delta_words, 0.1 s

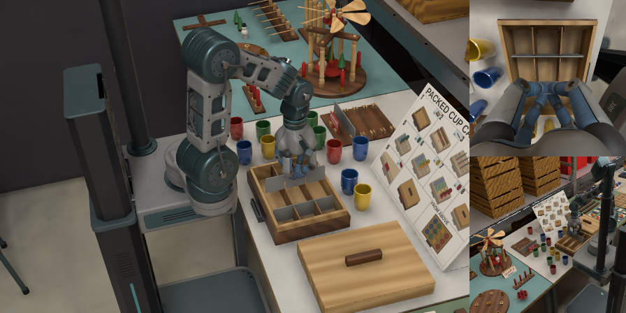R 89 1023 1188, 0 100 0, -87 0 50, 5, tips 0 -12 156, 12 0 156, 0 12 156, -12 0 157. Base. Camera 1142, -5 63 78, 100 7 0

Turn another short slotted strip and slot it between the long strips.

R right 1 down 2 away 1 tipaway 0 close 5t500511495i484500491m500484491r517500491
